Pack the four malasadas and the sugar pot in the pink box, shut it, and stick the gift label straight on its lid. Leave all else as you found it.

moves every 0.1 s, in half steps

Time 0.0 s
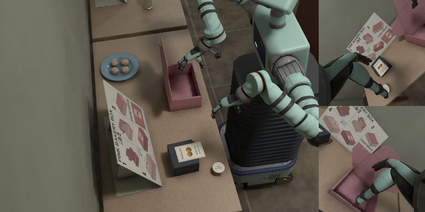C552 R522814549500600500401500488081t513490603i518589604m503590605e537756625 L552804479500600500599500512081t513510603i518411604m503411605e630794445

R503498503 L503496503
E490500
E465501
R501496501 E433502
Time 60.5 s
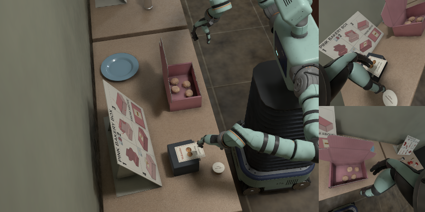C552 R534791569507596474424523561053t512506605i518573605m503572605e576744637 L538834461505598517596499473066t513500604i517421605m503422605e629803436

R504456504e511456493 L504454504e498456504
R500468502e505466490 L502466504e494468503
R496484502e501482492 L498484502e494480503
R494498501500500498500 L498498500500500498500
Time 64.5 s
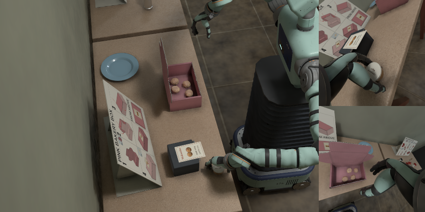C552 R534784569508596474424523561053t512506605i518573605m503572605e578736636 L547866453510599504593492465066t513500604i517421605m503422605e636810436

Lt500489500i500512500m500511500
Lt500488500i500512500m500512500
Lt500489500i500510500m500510500
Lt500497500i500502500m500501500
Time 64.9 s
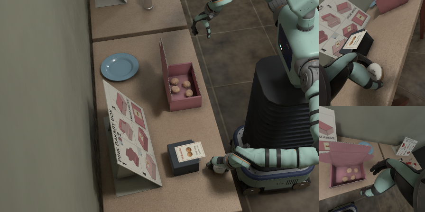C552 R534784569508596474424523561053t512506605i518573605m503572605e578736636 L547866453509599504593492465043t513489605i517433605m504434605e636810436

Lt500494500i500504500m500500499
Lt501490499i500506499m500501499
hold
Lt501490499i500509499m500504500
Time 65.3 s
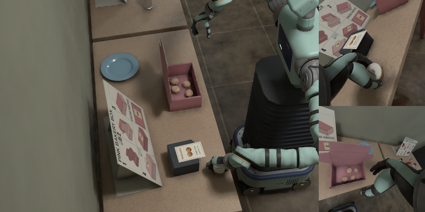C552 R534784569508596474424523561053t512506605i518573605m503572605e578736636 L547866453510599504593492465041t513487605i518433605m503433605e636810436

Lm500505500
hold
Lt500490499
L502478504
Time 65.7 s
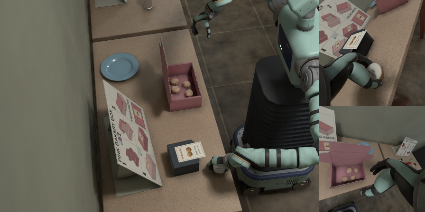C552 R534784569508596474424523561053t512506605i518573605m503572605e578736636 L547866453509599504593492465040t513487605i518434605m503435605e636810436

L503448508496502500500
L503430526496504500500
L505426555498506498500
L498434578500508498500
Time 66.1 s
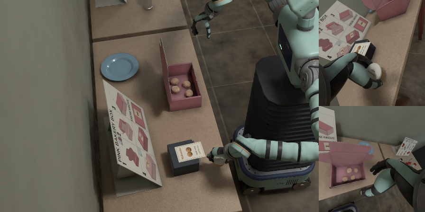C552 R534784569508596474424523561053t512506605i518573605m503572605e578736636 L547854459510599501592491462040t512487605i518434605m503435605e635801436

L485450591504508498500
L475466596506506499500
L466474597506506501500
L460478597506506503500
